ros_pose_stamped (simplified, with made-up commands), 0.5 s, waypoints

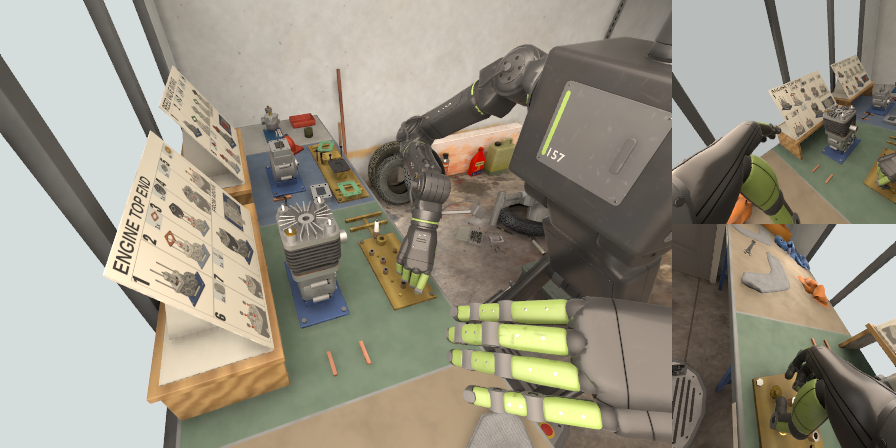R 307 -76 34, -1 0 -100, 63 78 0, 15, tips 17 26 107, 17 69 108, 6 43 74, -10 40 66, -22 39 59. L 411 231 359, 4 -51 -86, -88 38 -27, 96, tips 8 30 114, 22 -117 119, 4 -118 124, -14 -119 117, -38 -123 85. Base. Camera 610 320 623, -20 -73 -65, -95 30 -4
right_pose: {position: {x: 0.3074, y: -0.0756, z: 0.0340}, orientation: {x: -0.332, y: -0.943, z: -0.001, w: 0.006}}
right_gripper: {position: 0.0154}
right_thumb: {thumb_x: 0.0166, thumb_y: 0.0257, thumb_z: 0.1067}
right_index: {index_x: 0.0170, index_y: 0.0688, index_z: 0.1080}
right_middle: {middle_x: 0.0062, middle_y: 0.0434, middle_z: 0.0744}
right_ring: {ring_x: -0.0096, ring_y: 0.0404, ring_z: 0.0659}
right_little: {little_x: -0.0218, little_y: 0.0395, little_z: 0.0592}
left_pose: {position: {x: 0.4107, y: 0.2312, z: 0.3588}, orientation: {x: 0.503, y: -0.823, z: 0.235, w: 0.120}}
left_gripper: {position: 0.0960}
left_thumb: {thumb_x: 0.0075, thumb_y: 0.0296, thumb_z: 0.1139}
left_index: {index_x: 0.0224, index_y: -0.1170, index_z: 0.1192}
left_middle: {middle_x: 0.0042, middle_y: -0.1185, middle_z: 0.1236}
left_ring: {ring_x: -0.0137, ring_y: -0.1195, ring_z: 0.1167}
left_little: {little_x: -0.0378, little_y: -0.1232, little_z: 0.0849}
base: {forward: 0.0000, left: 0.0000, turn_left: 0.000}

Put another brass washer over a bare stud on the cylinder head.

right_pose: {position: {x: 0.3075, y: -0.0751, z: 0.0138}, orientation: {x: -0.331, y: -0.944, z: -0.001, w: 0.006}}
right_thumb: {thumb_x: 0.0165, thumb_y: 0.0257, thumb_z: 0.1067}
right_index: {index_x: 0.0170, index_y: 0.0684, index_z: 0.1072}
right_middle: {middle_x: 0.0062, middle_y: 0.0440, middle_z: 0.0743}
right_ring: {ring_x: -0.0097, ring_y: 0.0405, ring_z: 0.0660}
right_little: {little_x: -0.0216, little_y: 0.0394, little_z: 0.0589}
left_pose: {position: {x: 0.4107, y: 0.2313, z: 0.3588}, orientation: {x: 0.503, y: -0.823, z: 0.235, w: 0.119}}
left_thumb: {thumb_x: 0.0080, thumb_y: 0.0297, thumb_z: 0.1141}
left_index: {index_x: 0.0222, index_y: -0.1174, index_z: 0.1189}
left_ring: {ring_x: -0.0137, ring_y: -0.1199, ring_z: 0.1170}
left_little: {little_x: -0.0375, little_y: -0.1238, little_z: 0.0850}
